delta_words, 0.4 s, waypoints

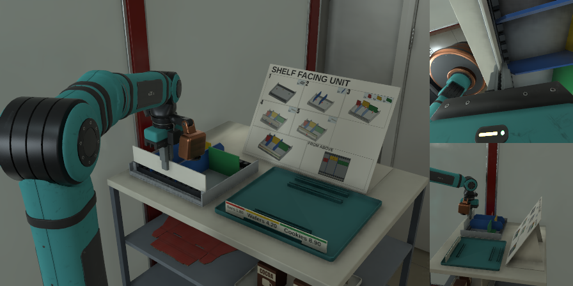R -146 584 1130, -1 100 2, 64 0 77, 3. Camera 658, -1 42 91, 100 2 0

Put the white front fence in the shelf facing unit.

R left 1 down 24 away 1 tipnear 1 tipright 1 close 3
